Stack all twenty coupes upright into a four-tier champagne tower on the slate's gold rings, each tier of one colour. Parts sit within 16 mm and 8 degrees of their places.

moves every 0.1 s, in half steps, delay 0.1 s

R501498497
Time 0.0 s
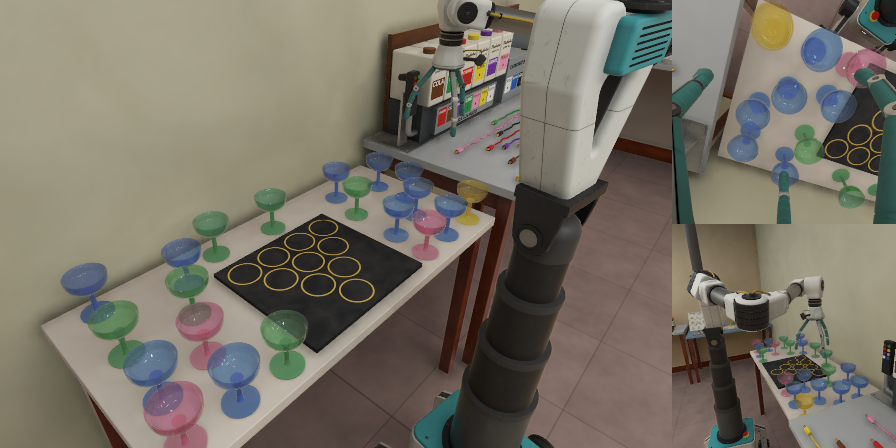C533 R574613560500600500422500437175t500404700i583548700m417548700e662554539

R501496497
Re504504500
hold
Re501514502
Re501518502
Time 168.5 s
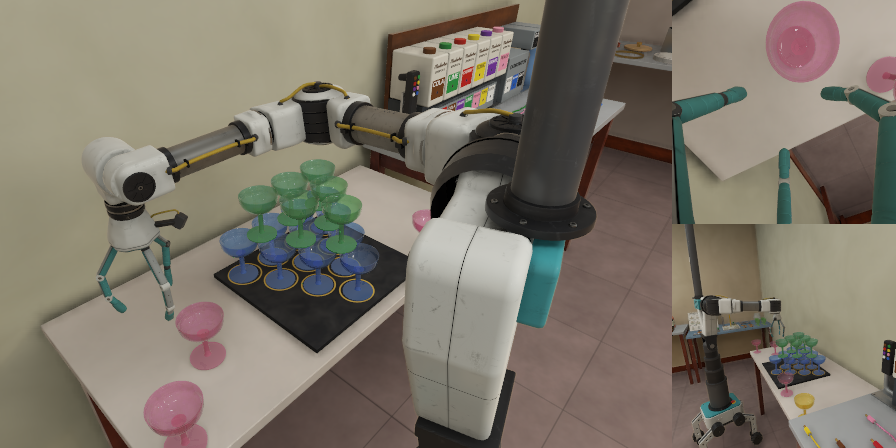C533 R412653417500600500479500402099t500444699i548528700m452528700e494573458

B466481502
B461478501
B465480501
B477487501
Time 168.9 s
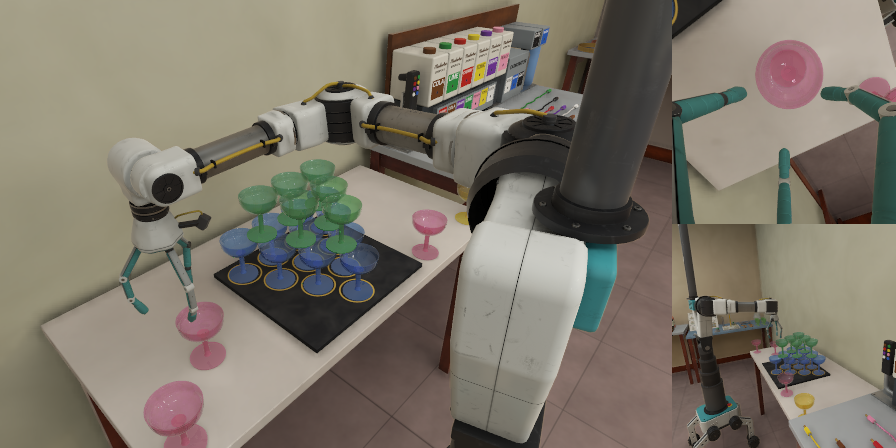C533 R425652416500600500479500402099t500444699i548528700m452528700e507573459

hold
hold
hold
hold
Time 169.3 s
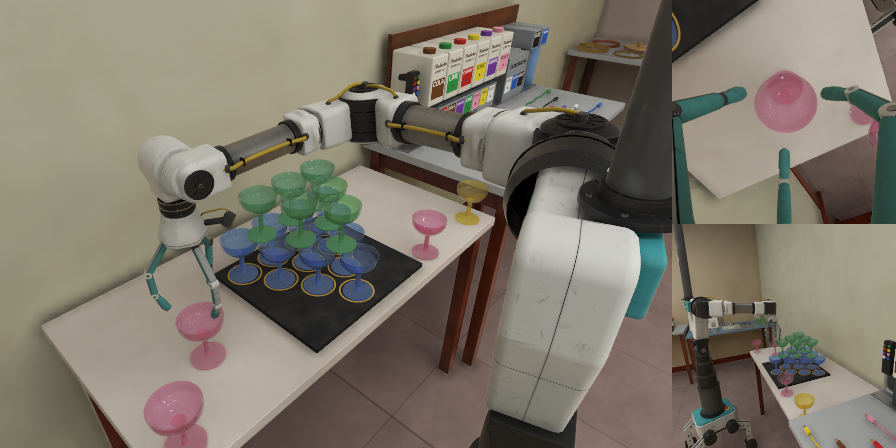C533 R433653418500600499479499402099t500444699i548528700m452528700e513573458

hold
hold
hold
hold
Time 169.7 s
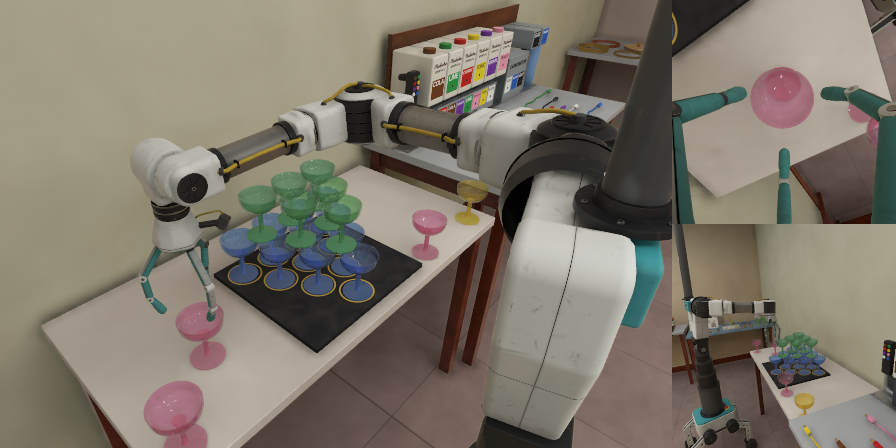C533 R431653416500600500479500402099t500444699i548528700m452528700e513573458

hold
hold
R503510498t500499501i502501500m498501500
R506524498t500493501i507503500m493503500
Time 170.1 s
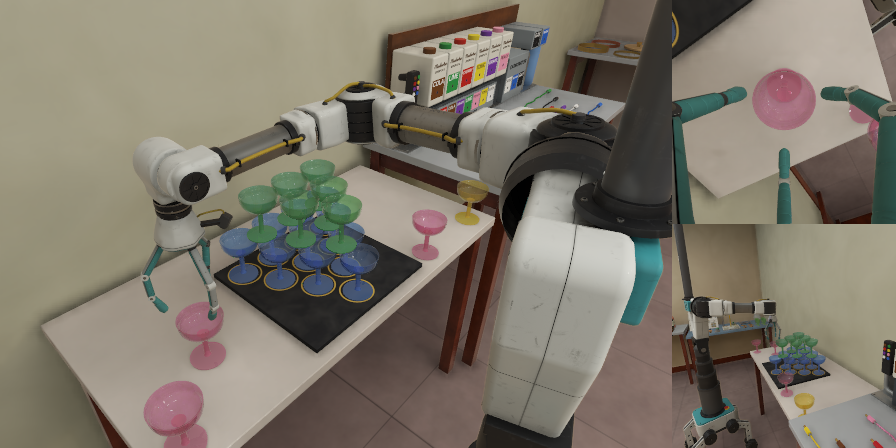C533 R432653417500600500479500402099t500444699i548528700m452528700e513573458

R506540498t500493500i507504499m493504499
R503548498m495503500
R502548499i502501500m498501500
R501542497
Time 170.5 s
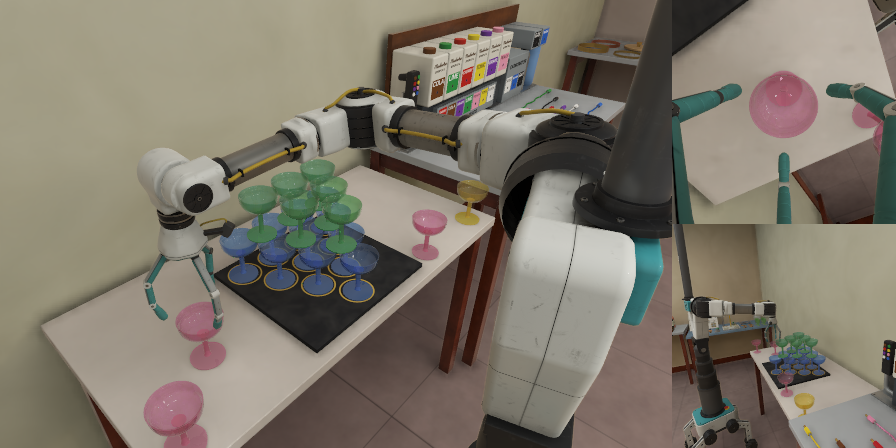C533 R432659417500600500479500402113t500437700i555532699m445532699e514576458

R501526497
R501512497
hold
hold
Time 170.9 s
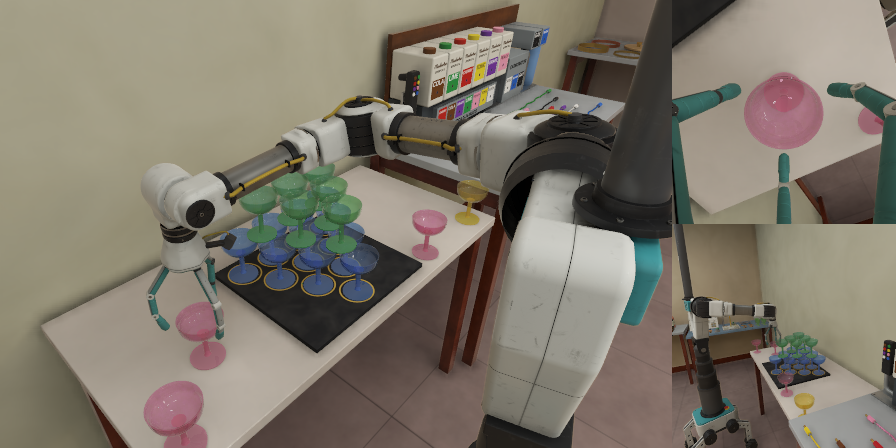C533 R432664417500600500479500402115t500437699i555532700m445532700e514579458

hold
Rt500503500i498499500m502499500
R501500497t500509500i493496500m507496500
R501502497t500512500i490494500m510494500
Rt500512500i490494500m510494500
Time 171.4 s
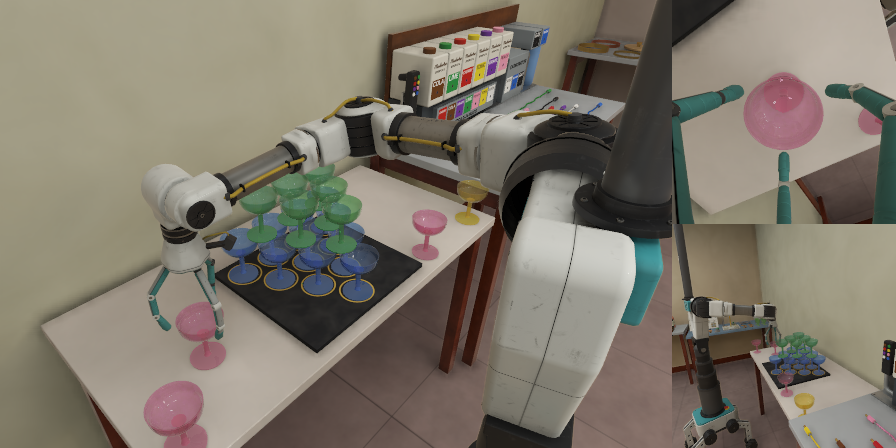C533 R432665417500600500479500402104t500443699i551529700m449529700e514579458

Rt500510500i490494500m510494500
R501494497t500501500i496498500m504498500
R502474499t500501500i498499500
R502446499t500506499i493496499m507496499
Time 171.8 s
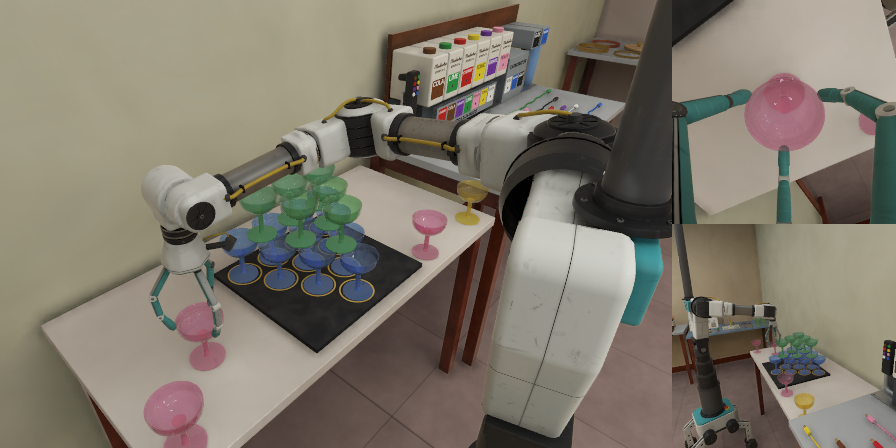C533 R432665417500600500479500402088t500450699i544525700m456525700e514580458

R501410497e504456510
R501384497t500507499e501440509
R504368500i493496499m507496499e505432511
R508362505t500505500e506432510
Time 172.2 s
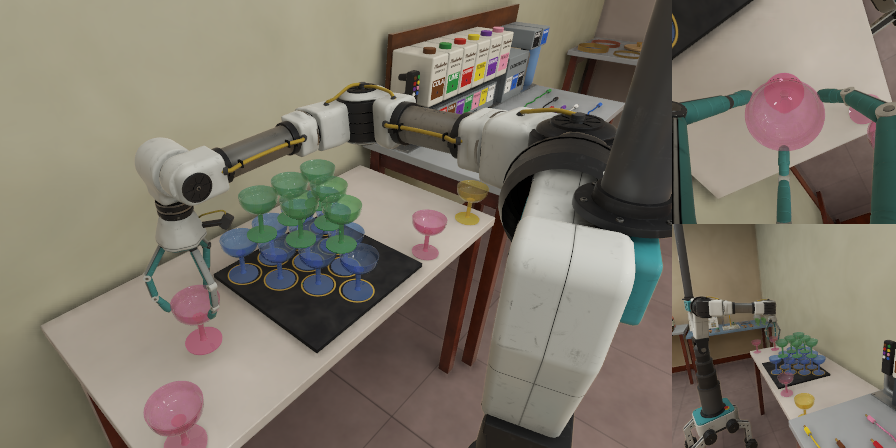C533 R432650417500600500479500402085t500452699i543525699m457525699e514573459

R514360515e513434513
R523364525e523438518
R534372542e535444525
R545382556e549446533
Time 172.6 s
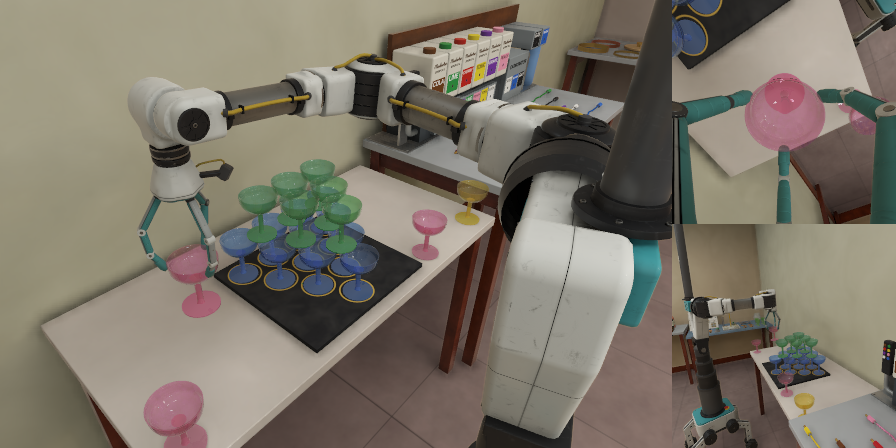C533 R435627420500600500479500402084t500453699i543525699m457524699e516562461

R555398572
R564412585
R568432596
R573446603
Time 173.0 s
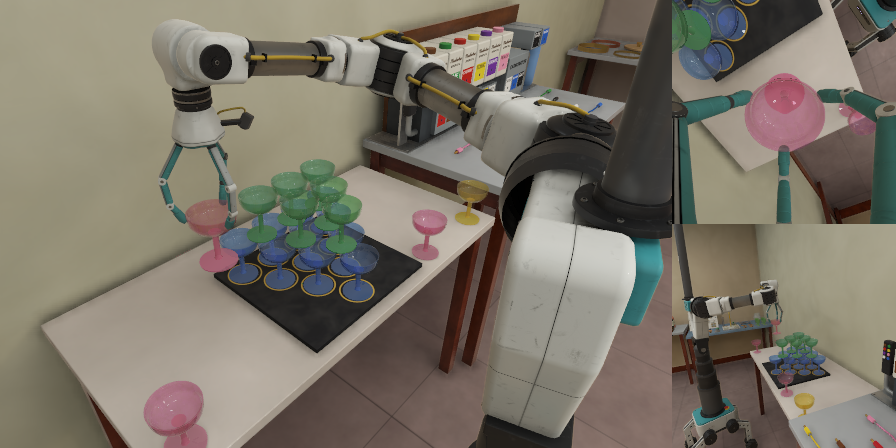C533 R444610434500600500479500402084t500453699i543525699m457524699e526553468

R574458609e589490543
R573466610
R572470613
R570472614
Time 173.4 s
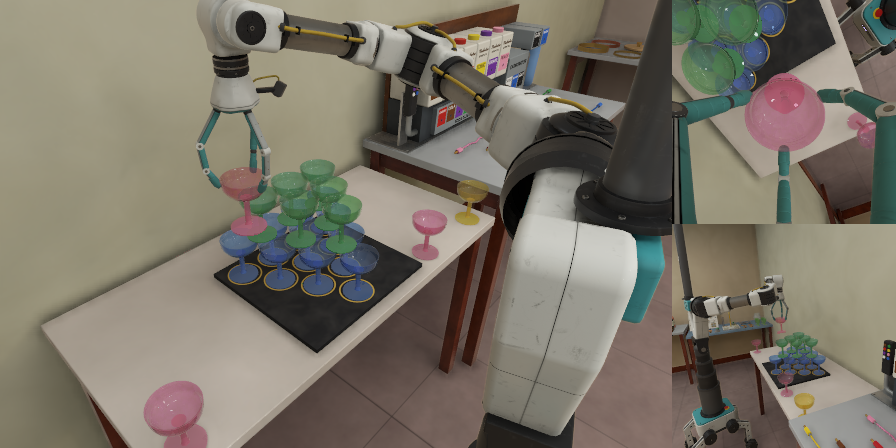C533 R457603453500600500479500402084t500453699i543525699m457524699e542551475

R567470616
R567470616
R564470616
R563472618e561498511
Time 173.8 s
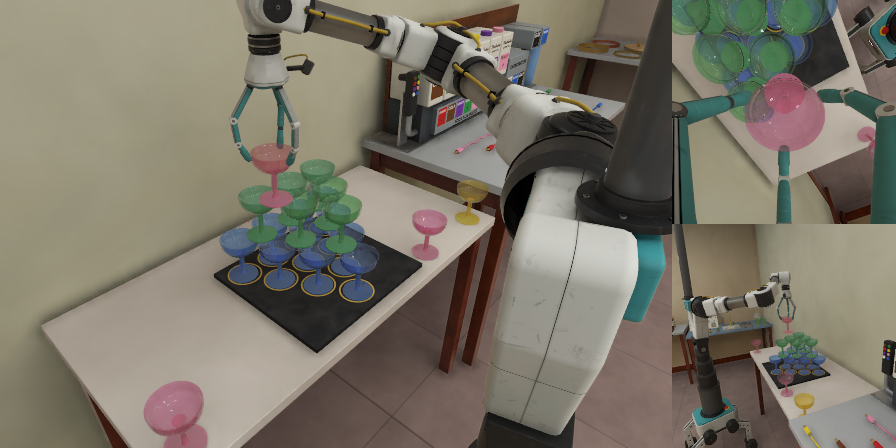C533 R469599474500600500479499402084t500453699i543525699m457524699e555552480

R560476621e555496508
R559480619e546496506
R553490613
R547500603
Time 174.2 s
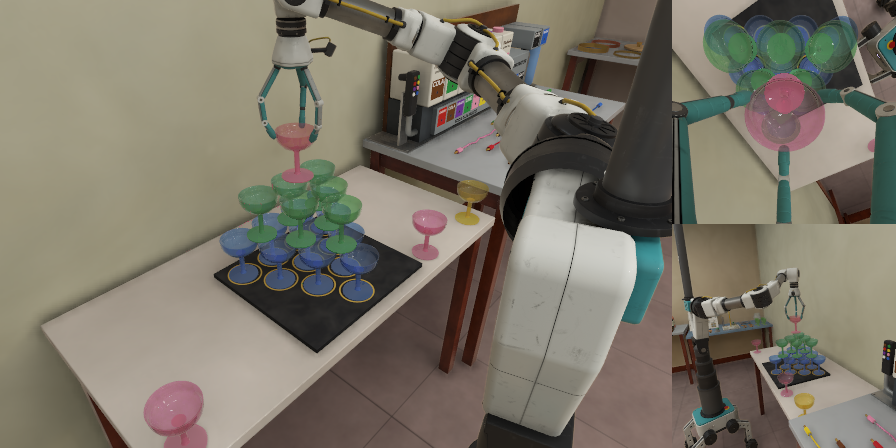C533 R479595495500600499479499402084t500453699i543525699m457524699e565552482

R535516577
R525524550
R512520523
hold
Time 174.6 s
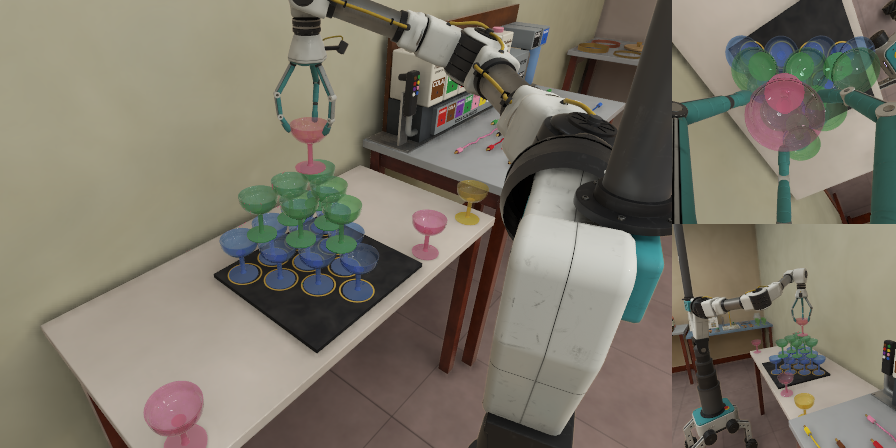C533 R485598509500600499479499402084t500453699i543525699m457524699e569553482

R502500499
hold
hold
R501508497
R500520500
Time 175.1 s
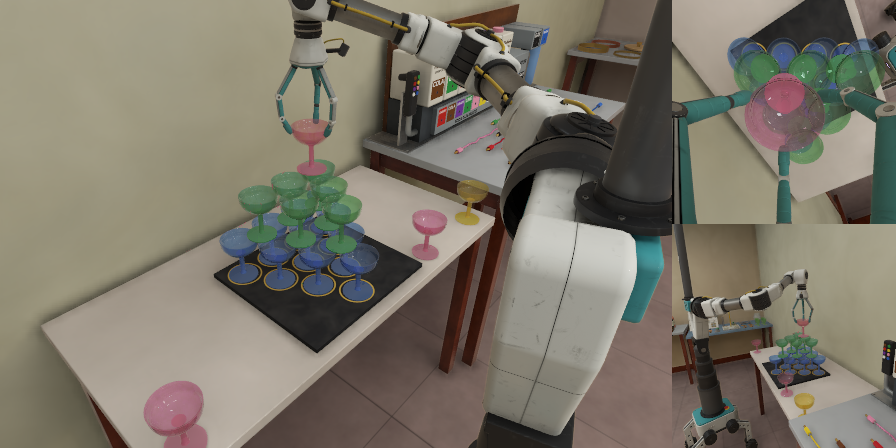C533 R485599509500600500479500402084t500453699i543525699m458524699e569554482

R502528499
R502526499
hold
hold
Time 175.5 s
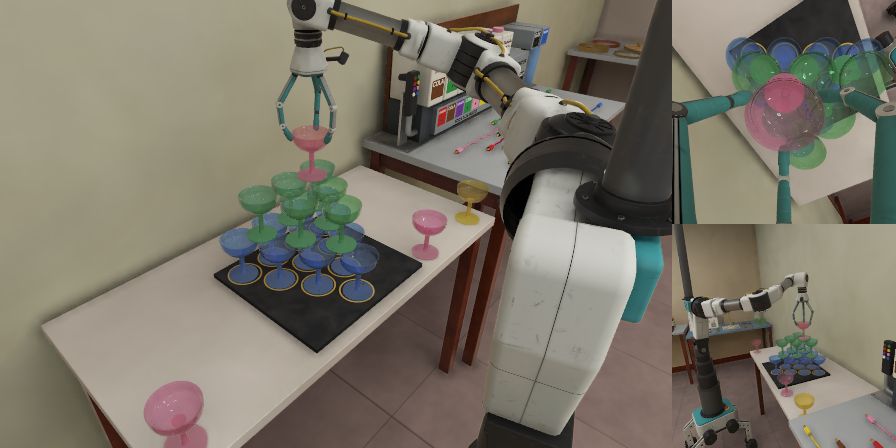C533 R485604510500600500479500402084t500453699i543525699m457524699e570556483

R500498496
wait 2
R502498496t500503500i495497500m505497500
Rt500501500i498499500m502499500
Rt500499500i501500500m499500500
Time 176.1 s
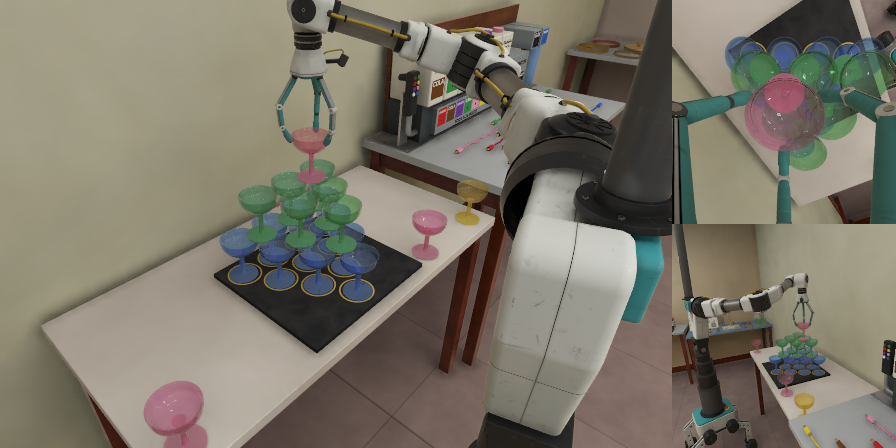C533 R485605510500600500479500402085t500452699i543525699m457524699e570556483

Rt500499500i501501500m499501500
R501494497t500498500i502501500m498501500
R501490497t500497500i502501500m498501500
R502474496t500493500i505503500m495503500
R504458495i504502500m496502500
